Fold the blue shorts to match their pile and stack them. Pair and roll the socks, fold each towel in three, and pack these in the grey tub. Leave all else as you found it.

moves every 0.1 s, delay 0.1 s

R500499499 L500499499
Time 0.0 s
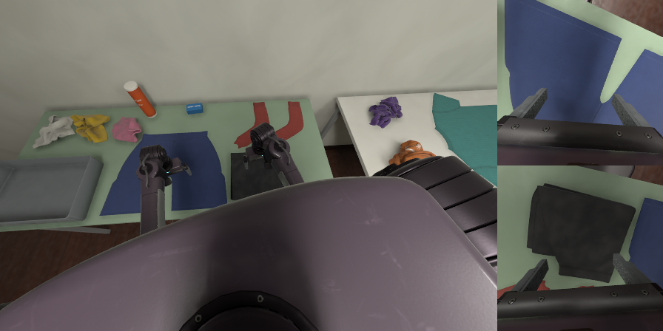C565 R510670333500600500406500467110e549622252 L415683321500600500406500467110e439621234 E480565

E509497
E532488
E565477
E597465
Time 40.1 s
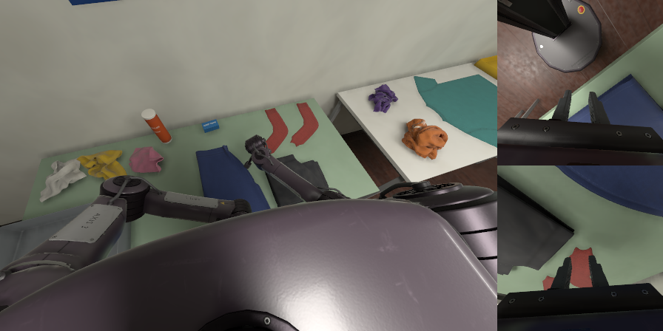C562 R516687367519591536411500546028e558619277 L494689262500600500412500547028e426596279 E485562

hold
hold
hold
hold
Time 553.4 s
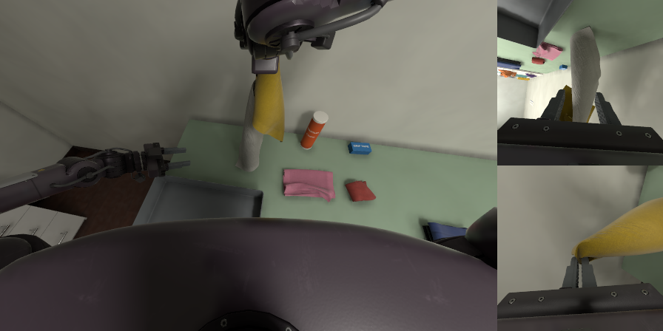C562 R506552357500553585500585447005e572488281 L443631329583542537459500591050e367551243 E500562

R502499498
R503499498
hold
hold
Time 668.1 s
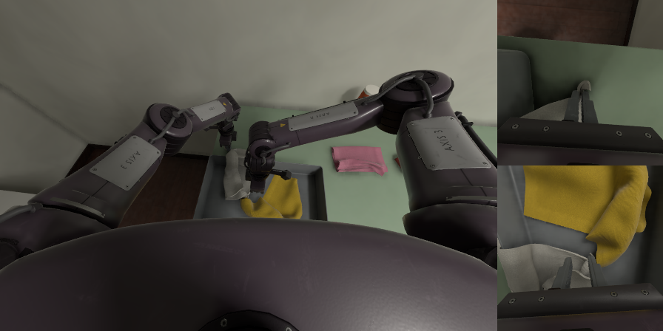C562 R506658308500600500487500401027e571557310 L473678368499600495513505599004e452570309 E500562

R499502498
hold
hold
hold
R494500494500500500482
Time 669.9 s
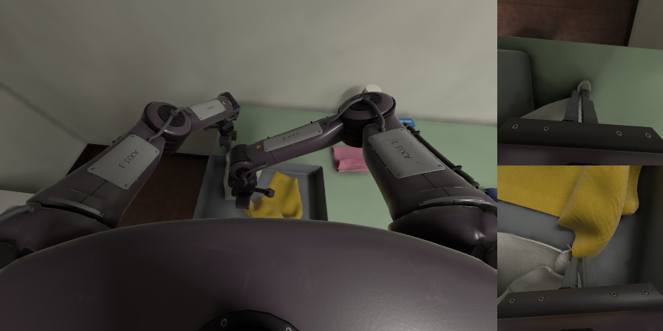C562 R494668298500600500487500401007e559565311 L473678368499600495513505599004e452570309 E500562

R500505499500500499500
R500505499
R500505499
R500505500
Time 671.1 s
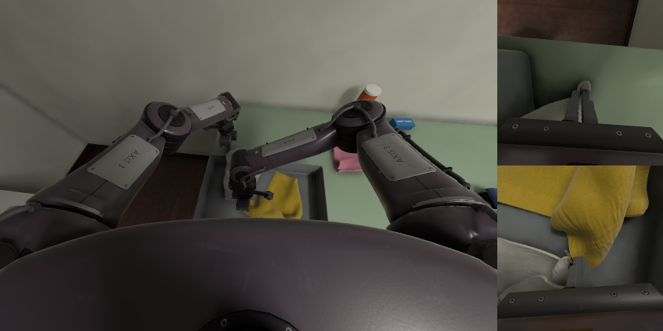C562 R495675298501600500487500401000e557570309 L473678368499600495513505599004e452570309 E500562

R500505500
R500505500
R500506499
R500505499
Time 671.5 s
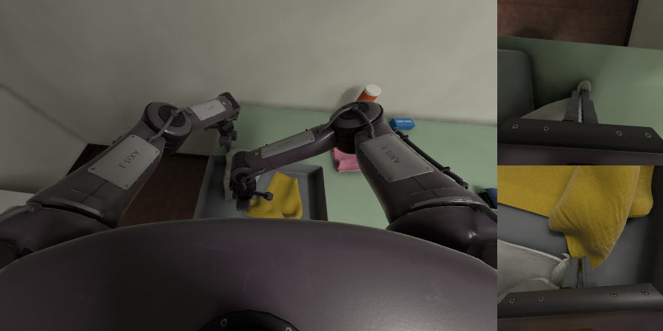C562 R495678298500600500487500401006e557570309 L473678368499600495513505599004e452570309 E500562

R500499500 L499499498
hold
R500501499
hold
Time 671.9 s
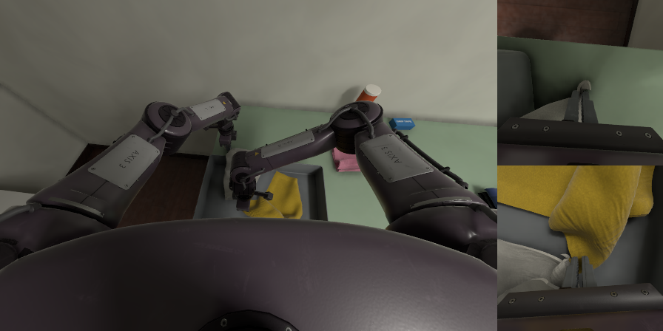C562 R495677298500600500487500401006e557570309 L473678368499600495513505599004e452570309 E500562

L500499497
hold
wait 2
R502501498
R504501498
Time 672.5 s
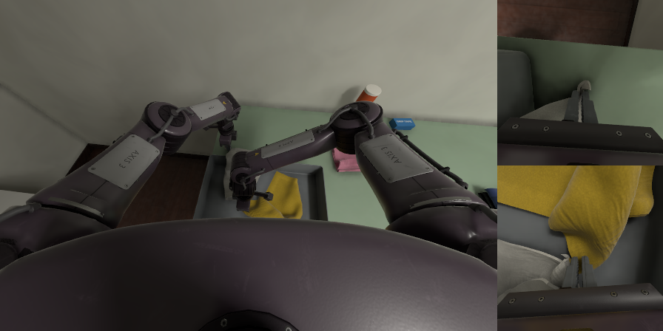C562 R495677298500600500487500401006e557570309 L474678368499600495513505599004e453570309 E500562

R507501497
R510501496
R511501496
R512501496
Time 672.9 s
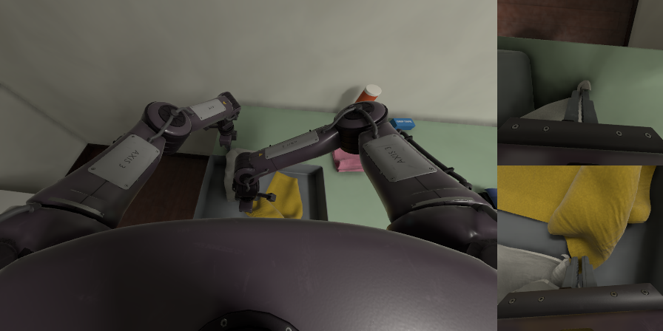C562 R498677297500600500487500401006e560570309 L474678368499600495513505599004e453570309 E500562

R512501496
R511501496500501500500
R511502496
R512501496
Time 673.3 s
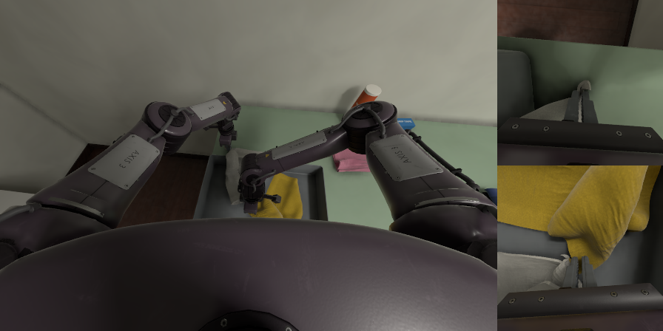C562 R502678295500600500486500401006e564570309 L474678368499600495513505599004e453570309 E500562

R512501496
R511501496
R511501496
R511501496
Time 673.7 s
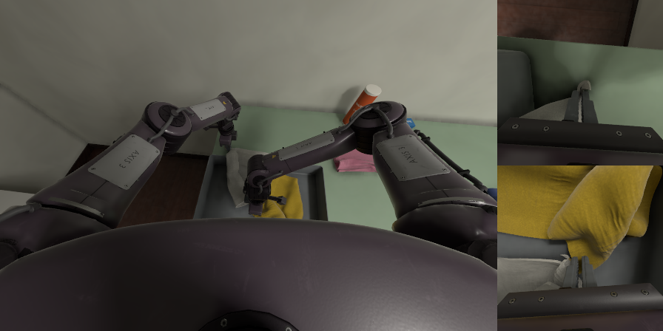C562 R507677294500600500486500401006e568569308 L474678368499600495513505599004e453570309 E500562

R510501496
R507501497
R505501498
hold
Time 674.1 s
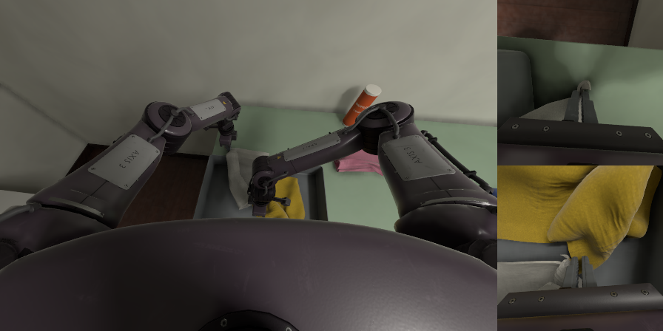C562 R509677293500600500486500401006e571569308 L474678368499600495513505599004e453570309 E500562

hold
R501501499
R501500499500500500528
R501495499
R501489499500499500500
R500482500
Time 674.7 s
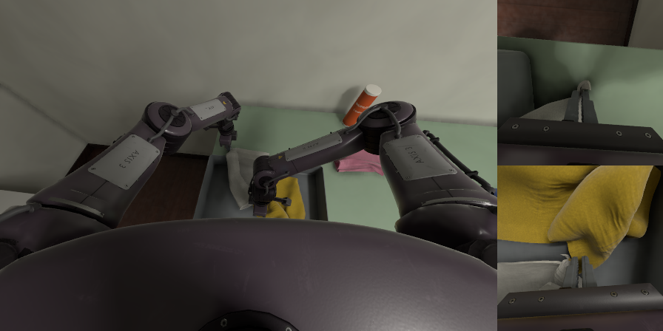C562 R510676293500600500486500401017e572568308 L474678368499600495513505599004e453570309 E500562

R499476501
R498476502
R495479503
R491482505
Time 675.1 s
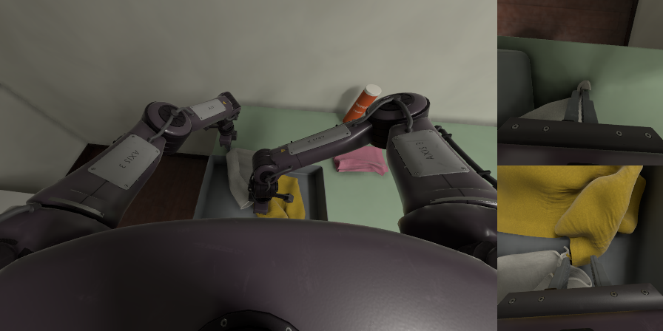C562 R509667294500600500487500401034e573563309 L474678368499600495513505599004e452570309 E500562

R487484508e488490504
R483486512e484489505
R479487513
R480491512
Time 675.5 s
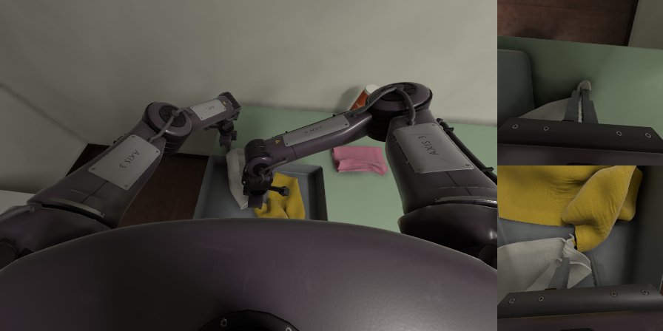C562 R503660299500600500487500401034e567558311 L474678368499600495513505599004e453570309 E500562

R485495509
R492497505
hold
hold
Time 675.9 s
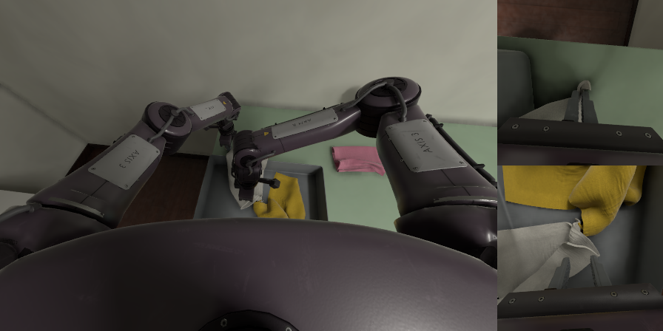C562 R497658302500600500487500401034e563558311 L474678368499600495513505599004e453570309 E500562

hold
R500500499
R500500499500501500497
R500501500500504500500
R501503501500509500500
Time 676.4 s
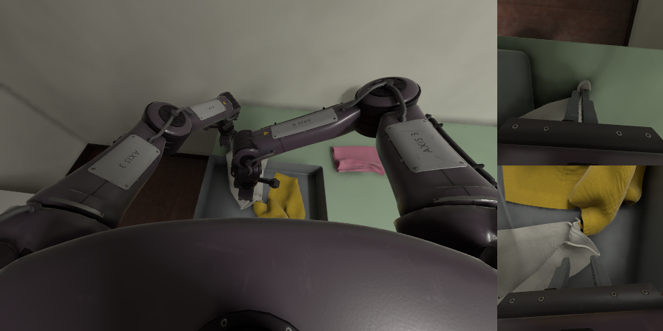C562 R497658302500600500484500401031e563558311 L474678368499600495513505599004e453570309 E500562

R501504502499513500500
R502504503499515500500
R502504503500516500500
R501505502500517500500
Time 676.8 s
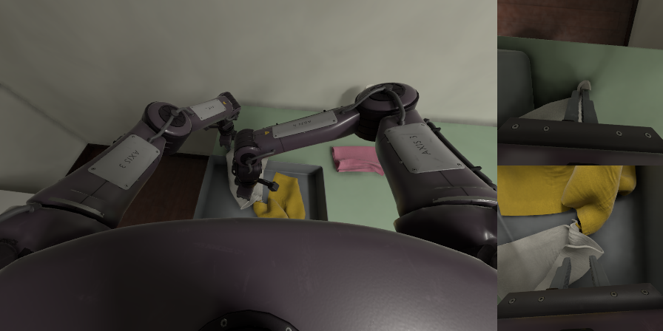C562 R498660304500600499463499407031e565561311 L474678368499600495513505599004e453570309 E500562

R501505503500517500500
R501504503500517500500
R502504502500517501500
R502504503500517501500e504505498
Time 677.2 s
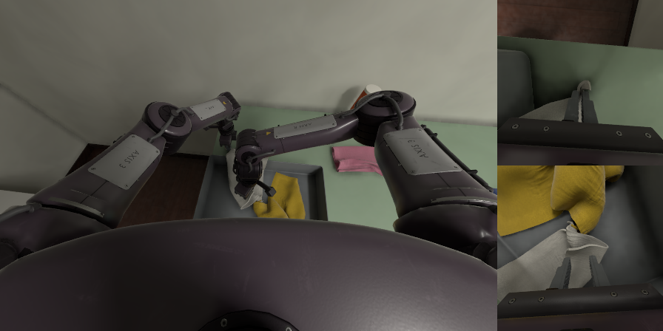C562 R499662305499600499440498420031e567565309 L474678368499600495513505599004e453570309 E500562

R501504503500517500500e502504499
R501505503499517500500e503506498
R501504502499517500500e503506498
R501504503500517500500
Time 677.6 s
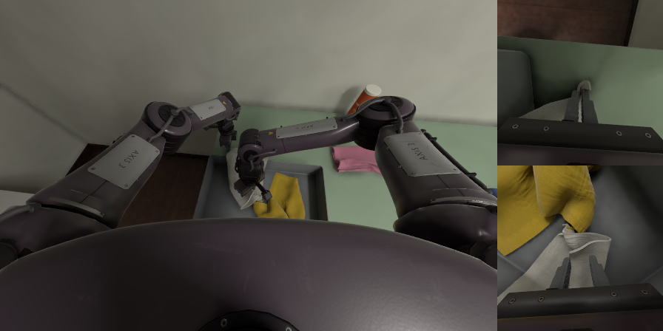C562 R499664307498600498421497438031e568567309 L474678368499600495513505599004e452570309 E500562

R502505503500517500500
R502505502500516501500
R501504502500516501500
R501503502500515500500
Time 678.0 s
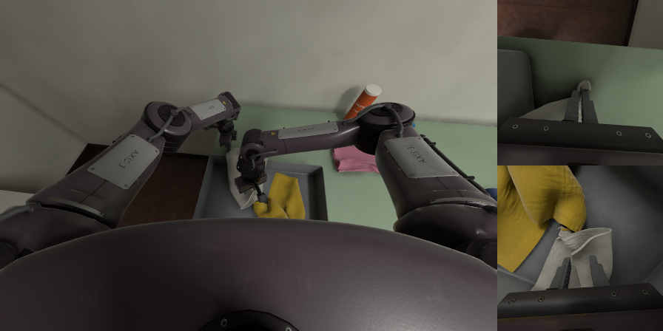C562 R500667308497600499408497460031e570570307 L474677368499600495513505599004e452570309 E500562

R501503502500511500500
R500502501500507500500
hold
hold
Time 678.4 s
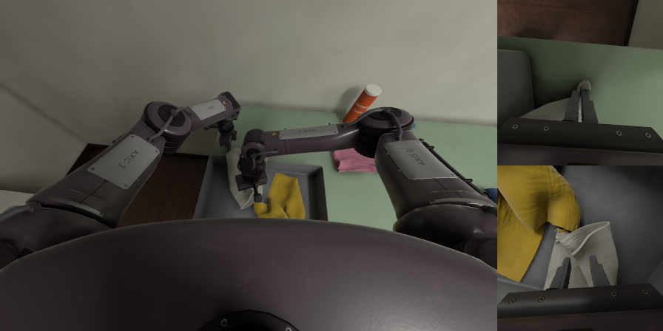C562 R500668309497600499404497472031e570571307 L474677368499600495513505599004e452570309 E500562

R504500498500500500505
R506501497
R505505497501500501500
R502508499
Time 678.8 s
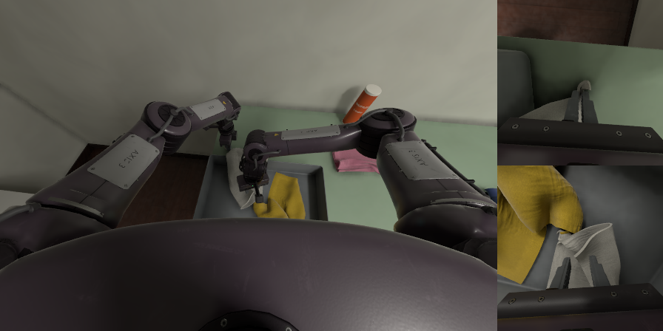C562 R501669309497600499404496472036e572572306 L474677368499600495513505599004e452570309 E500562

R501511499
R500513499e495503500
R500513499
R499510500
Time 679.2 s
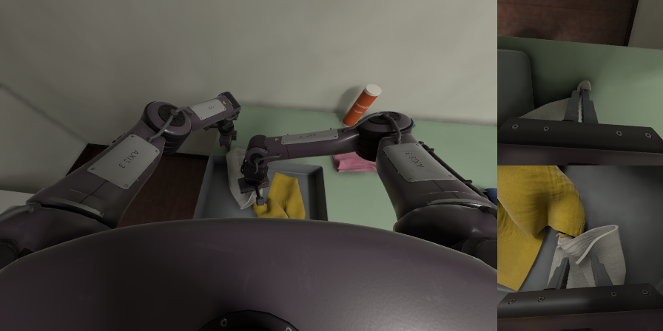C562 R502674309496600499404496472036e571574306 L474677368499600495513505599004e452570309 E500562

hold
hold
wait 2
R500500499500500500464
hold
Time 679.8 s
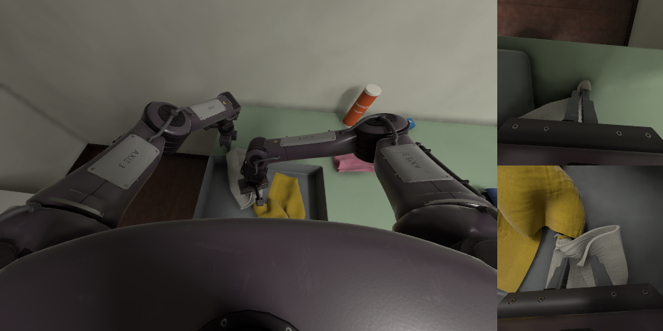C562 R502676309496600499404496472036e571574306 L474677368499600495513505599004e452570309 E500562

hold
hold
hold
hold
hold
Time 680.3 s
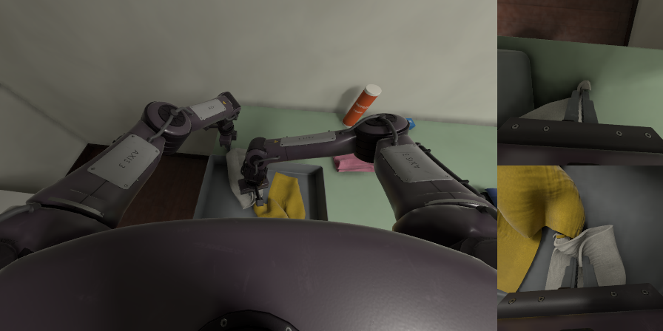C562 R502676309496600499404496472005e571575306 L474677368499600495513505599004e452570309 E500562

hold
hold
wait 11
R499494498 L499497497
R497487497 L499494497
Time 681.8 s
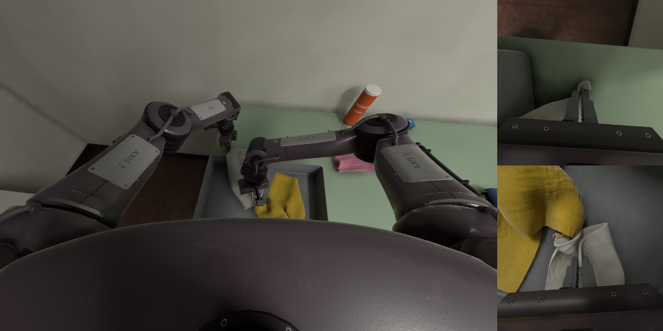C562 R502675308496600499404496472005e571574306 L474677368499600495513505599004e452570309 E500562

R495481496 L499491498
R493478493 L498488497
R491477492 L498487497
R489480493500500499500 L497487498500500499500
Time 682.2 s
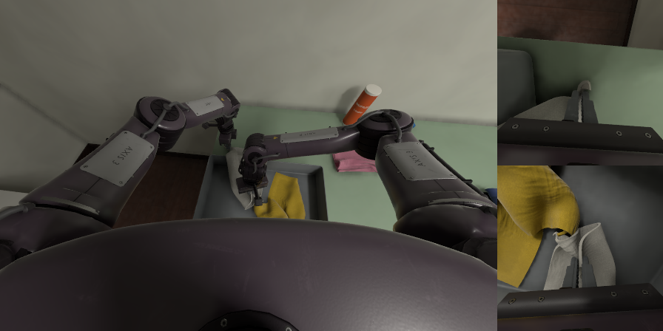C562 R499667307496600500404496472005e570571307 L473674368499600495513505599004e448566310 E500562

R488483493 L498488498
R487486492 L497487498
R486488492e486494504 L497487498
R484490491e483488506 L497486499
